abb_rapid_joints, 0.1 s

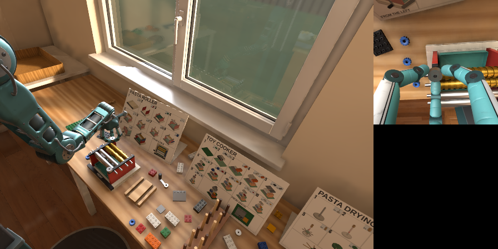R joints -8 7 84 24 -58 140, 470 95 132, 1 0 -100, -75 -66 0, 24, tips 0 -22 153, 17 10 153, -16 9 152. Torso joints 804. Base. Camera -102 -514 918, 72 26 -64, 41 -91 10
MoveAbsJ [-8.4,7.1,83.8,24.0,-57.9,140.3], vmax, fine, tool0;
g_MoveTo 23.8;
Set_thumb [0.0,-21.9,153.3];
Set_index [17.5,10.1,153.3];
Set_middle [-16.1,9.3,152.4];
Set_torso [803.7];
Set_base [0.0,0.0,0.0];

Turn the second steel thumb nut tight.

MoveAbsJ [-4.8,11.7,77.6,36.9,-72.5,110.2], vmax, fine, tool0;
g_MoveTo 31.4;
Set_thumb [0.0,-25.9,152.2];
Set_index [21.4,12.5,152.2];
Set_middle [-20.6,11.8,151.9];
Set_base [0.1,0.0,0.0];
